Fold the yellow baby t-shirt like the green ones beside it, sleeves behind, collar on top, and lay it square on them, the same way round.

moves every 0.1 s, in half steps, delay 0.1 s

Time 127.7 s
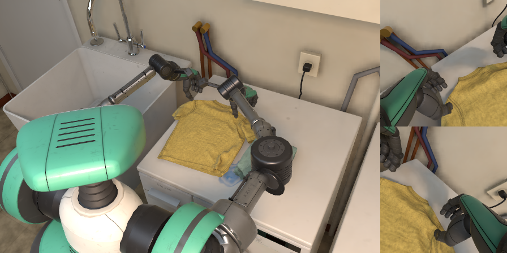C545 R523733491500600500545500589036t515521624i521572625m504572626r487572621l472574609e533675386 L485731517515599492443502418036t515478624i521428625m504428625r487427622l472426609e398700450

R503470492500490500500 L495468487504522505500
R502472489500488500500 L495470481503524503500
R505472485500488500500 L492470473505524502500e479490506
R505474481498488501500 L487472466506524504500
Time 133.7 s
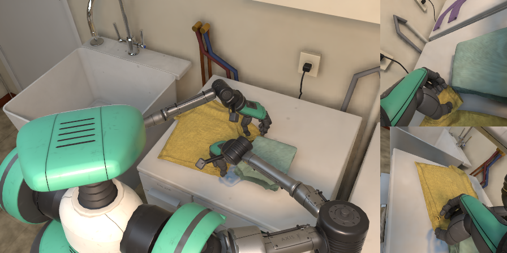C545 R503743434500600500466500594029t515525624i521569625m504569625r487569621l473572609e561680343 L536742472500600500400500491033t515477624i521429625m504429625r487429621l472426609e435697438

hold
hold
R499500498
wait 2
R500500500
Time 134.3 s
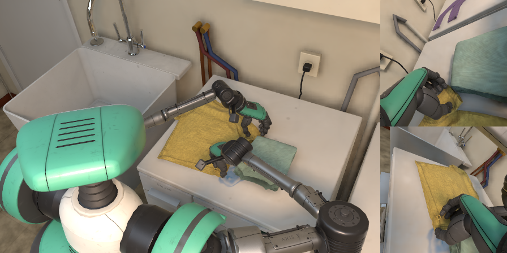C545 R503744434500600500466500594029t515525624i521569625m504569625r487569621l473572609e561681343 L536743472500600500400500491033t515477624i521429625m504429625r487429621l472426609e435697438

hold
Rm500501500
R500500500
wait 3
R500502500 L500502500
R500506500 L500504500
R500508500 L500506500
R500508500 L500506500
L500508500
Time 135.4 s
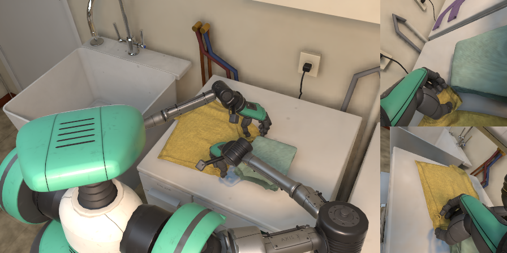C545 R503744434500600501466499594029t515524624i521568625m504568625r487569621l473572609e561681343 L536744472500600500400500491032t515476624i521429625m504429625r487429621l472426609e435697438

L500508500t500501501
Ri500501501
hold
L498510501t501502500
Rm500502501 Lt501502500
Ri500502500
Rm499502502
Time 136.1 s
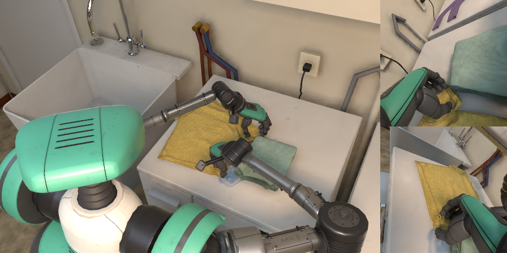C545 R503744434500600501466499594029t515524624i521568625m504569625r487569621l473572609e561681343 L536744472500600501400500491032t514476624i521429625m504429625r487429621l472426609e435698438

L501508502t501503501
hold
Rt500501500
Lt502503501
R502508499500500500500t500501500m500503502 L498508501499500503500
R502508499503500501500t500499500i501502501 L500510500498500505500
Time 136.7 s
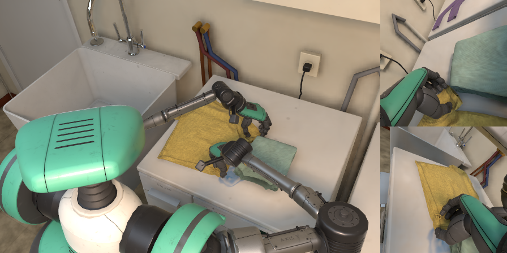C545 R502744434500600501466499594028t515525624i521569625m503568625r487569621l473572609e561681343 L536744472500600500400500491032t515476624i521429625m504429625r487429621l472426609e436697437

R502506499503500503500t500499500 L501508502498502505500
R502508499503502503500m501504501 L501508502498502505500
R502508499 Lt501503500
Ri500500499
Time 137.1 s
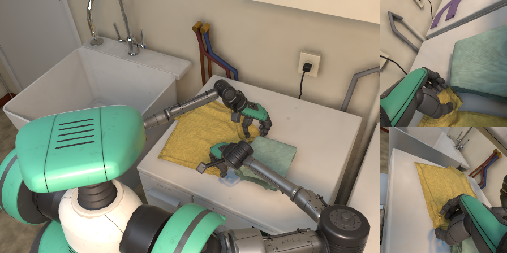C545 R503744434498600504466495594030t515525624i522571626m504569626r487569621l473572609e561682342 L536744472496600499400496492034t516478625i521430625m504429625r487429621l472426609e438695436

R500506500i499499499
hold
Lt500500499
Ri500499500
Rm499501500
Lr500502500l500502500
Rt500501500i500498500m499498500r500498500l500498500 Lt500492499i500503499m500502499r500506500l500506500
Rt501508498i500496499m500497499r500495500l500494500 Lt501481496i500509498m500505499
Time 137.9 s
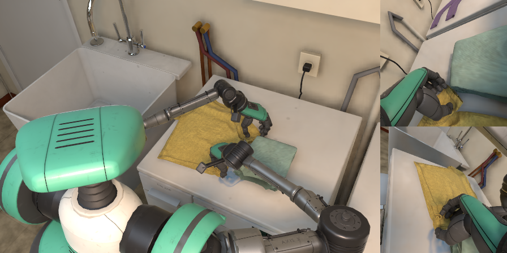C545 R503744434498600504467496594030t515525624i521569625m504570625r487569621l473572609e561682341 L536744472497600499400497492034t516479624i521430625m504429625r487429621l472427609e438695436

Rt502517496i500491498m500495499 Lt502471491i499515496m500508498
Rt502523493i500489497m501494498r500496500 L498508501t502474491i499514496m500508498r500502500l501503500
R500506500t501516495l500498500 L498506501t501489497i500508499m500505499r500504500l501504500
Rt500504499i500496499m500497500r500497500l500497500 Lt500501502i500502501m500502501r500505500l500505500
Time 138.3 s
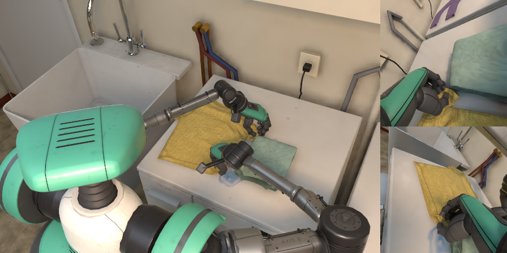C545 R503744434498600504466496594008t517540621i521562624m504565624r487564621l473566609e561682341 L536744472496600499400496492002t517456618i520441622m504437623r487435621l472433609e438695436

Rt499496502i500499500m500499501r500497500l500497500 L498506501t499504503i500501501r500505500l500505500
Rt499494503i500501501m500500501r500497500l500497500 Lt499506503r500504500l500504500
R502506499t499493503l500498500 Lt499506502i500500501m500501501r500504500l500504500
R502508499t500494502i500502501m500501501r500498500l500498500 L498510501t499506502i500499501m500500501
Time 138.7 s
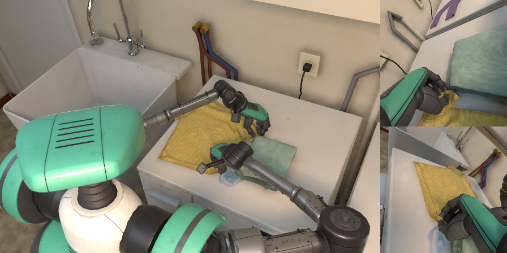C545 R503744434498600504466495594007t516540622i521560624m504562624r487561621l473563609e561682341 L536744472497600499400497492005t516460622i520442623m504439624r487441622l472439609e438695436

hold
R499508498t500494502i500502501r500501500l500501500 L498510501t500505502i501496501m500498501r500498500l500498500
Rt499492502i500504501m500502501r500504500l500504500 Lt500508502i501493502m500495501r500493500l500493500
Rt499490502i500505501m500503501r500506500l500506500 Lt500509502i501491502m500494501r500491500l500492500
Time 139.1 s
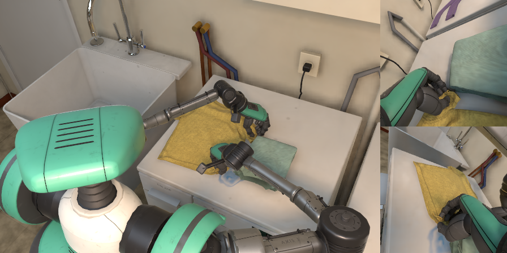C545 R503744434498600505466495594009t516538622i521561624m504562624r487560621l472562609e561682341 L536744472497600499400497492009t515464623i521442624m504439624r487442622l472440609e438695436

R502508499r500505500l500505500 L499508503t500509501i500491501m500494501r500492500l500492500
R502508499t500490502i500504501m500503501 Lt500509501i500491501m500495501
Rt500490502m500503502 L499510503i500492501m500496501
R502506499t500489503 Lt499506501
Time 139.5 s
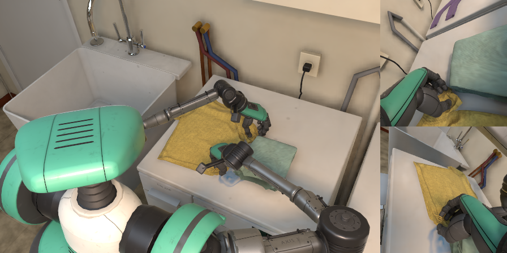C545 R502744434498600504466495594016t515533623i521565625m504564624r487566621l472567609e561682341 L536744472497600499400497492022t515472624i521435624m504434625r487433622l472431609e438695436

Rt500494502i500499500m500500501r500499500l500499500 Lt499500500i500498501m500500501r500501500l500501500
Rt500504499i500497499m500499499r500495500l500495500 Lt500492499i500501500m500501500r500505500l500505500
Rt501513496i500493498m500496498 L499508503t501483496i500506499m500504499
Rt502516495i500492498r500496500l500496500 Lt502476492i500510497m500506498
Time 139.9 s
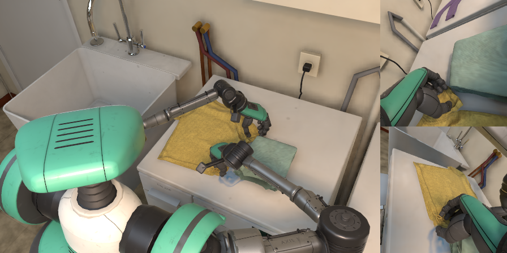C545 R503744434498600504466496594018t515531624i521564625m504565625r487563621l472565609e561682341 L536744472497600499400497492022t515471624i521434625m504434625r487435622l472434609e438695436

Rt502515495i500492498m500496499 Lt503478492i500511497m500506498r500502500
Rt502518493i499490497m500495499 L498508501t502485494i500508498m500505499r500502500l500502500
Rt501514494r500499500l500499500 Lt501492497r500502500
Rt501510496i499492498r500498500l500498500 Lt501495498i499505499r500503500l500503500
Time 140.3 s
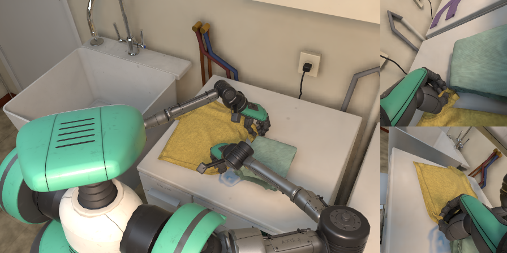C545 R503744434498600504466496594001t516544620i521559624m504560623r487560621l472562609e561682341 L536744472497600499400497492001t516455620i521440623m504438624r487438622l472436609e438695436

R500506500t501505498i500493498m500499500r500497500l500497500 Lt500498500i499503500m500502500
Rt500501500i500495499m500500501 Lt500502501i500502500m500501500r500502500l500502500
Rt500498501i500497500m500501501r500498500 Lt500504502i500500501r500502500l501502500
R502508499t500496502i500499500m500501501 L499510503t500504502m500500501
Rl500499500 Lt499504502i500499501
Rt500496501i500501500m500502501r500501500l500501500 Lt499504502i500498501r500499500l500499500
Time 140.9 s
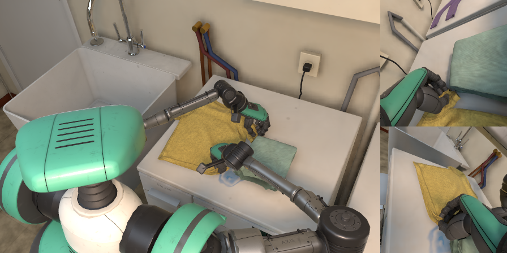C545 R503744434498600505466495594002t516541622i521558624m504558623r487557621l472559609e561682341 L536744472497600499400497492004t516460622i521442624m504440624r487442622l473440609e438695436

Rt499493502i500501501m500501502r500503500l500503500 Lt499506502i500499501m500500501r500497500l500497500
R500506500t500497501m500502501r501500500l501500500 L496508501t500500501r500502500l500502500
Rt501506498i500497499m500500501r500499500 Lt501494498i500501500m500501500
R500508500t502515495i500493497m500498499r500498500l500498500 Lm500502499r500504500l500504500
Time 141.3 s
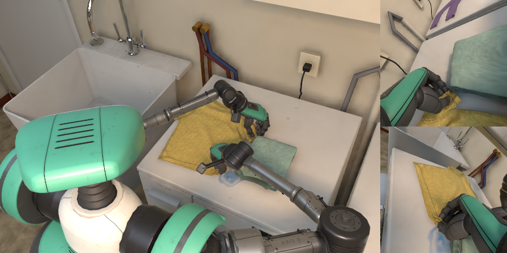C545 R503744434498600504466495594004t515539623i521558625m504558624r488558621l472560609e561682341 L536744472497600499400497492007t515463624i521441625m504440625r487442622l473440609e438695436

Rt502517493i500492497m500497499 L499510503t500494498i500503499
Rt503521490i499488495m500496498 Lt500492497i500504499m500503499
Rt503522489i499487495m500495498r500499500l500499500 Lt501486495i500507498m500504499
Rt503522489i499486495 Lt503477489i499512496m500506498
Rt503523488 Lt503474487i499514494m501507497
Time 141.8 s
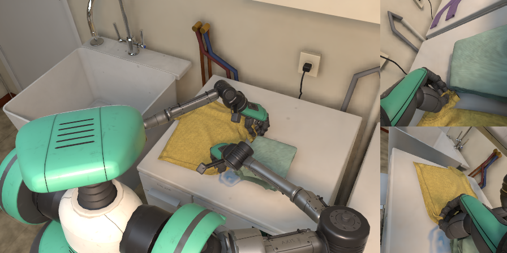C545 R503744434498600505466495594000t516545621i521558624m504556623r487556621l472558609e561682341 L536744472497600499400497492000t516458622i521443624m504442624r487445622l473443609e438695436

Ri499485494m500495498r500499500l500499500 Li499515494m501507497r500501500l500501500
Rt503523488i499484494 Lt504474486
Rr500499500l500499500 Lm500507497
R502508499r500499500 Li500516494r500501500l500501500
Rt504523488l500499500 L499508503
Rr500499500
Lt503474486
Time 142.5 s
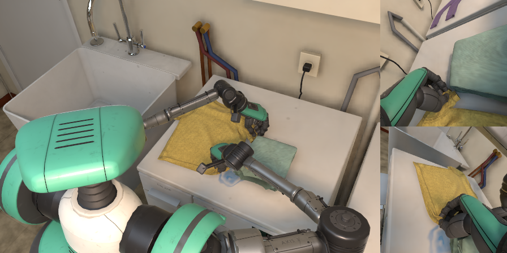C545 R503744434498600505466495594000t516546621i521558625m504555624r487554622l472556609e561682341 L536744472497600499400497492000t516457622i522442625m504444624r487446622l472445609e438695436

R500508500i499483494m501494499
Rm501494498 Lm500507497
hold
Rt503524487i499483493m500494497r500499500l500499500
Lr500501500
R499506498497498499500 L498504501l500501500
R497502499494496496500r500499500 L496494501500498500500
R497498499492496495500 L495484504502498499500i498517493e486498514
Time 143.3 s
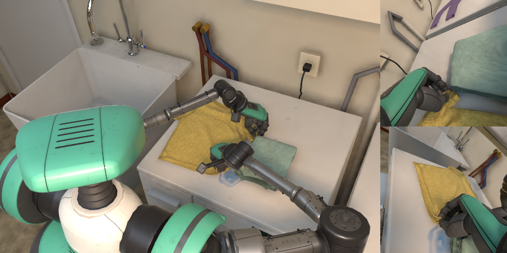C545 R503744434499600503465497594000t516547621i523558625m503555624r487553622l472555609e561681342 L536744472497600499400496491000t516456622i522442625m503445624r487447622l472445609e438696437

R496494500492496495500 L495476504501500497500e485492517
R495490498493496494500t503523488l501499500 L494474502501500497500e486490514
R496488500493498494500 L494474502501500497500e487494511
R494488500493498492500i497483493 L491474505500500496500
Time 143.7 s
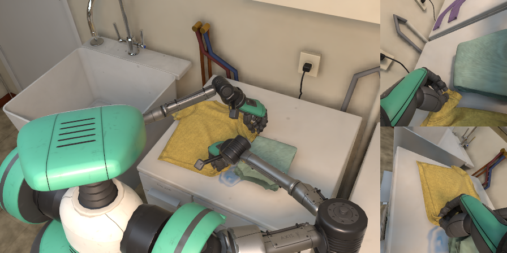C545 R502742434504600498463503593000t516548621i523558625m503556624r487553622l473554609e560680345 L535738473498600500400498491000t515456622i520442625m503445624r487447622l472446609e434694440

R492490501492496490500m501493498 L488474507499502496500
R491490504493494488500m501493497 L484474508497502497500
R489492504493494488500 L480474508497504497500
R486492503491496488500i498481492r500499500 L476476509497504497500
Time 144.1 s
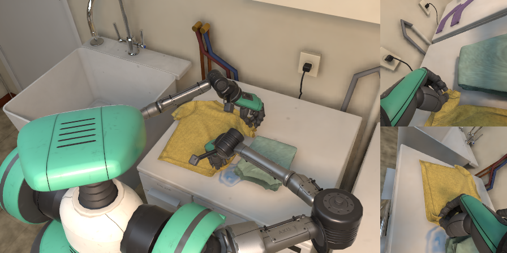C545 R501741434511599493461510591000t515548621i522558625m503556624r487553622l473554609e559678349 L532734474501600499400501492000t515456622i520442625m503445624r487447622l472446609e432694442

R486492503491496488500 L472478511498504494500
R487494505491496488500 L472484511498502494500
R485494506493496488500 L472488511497504497500
R485494506492496486500 L471490514497504497500
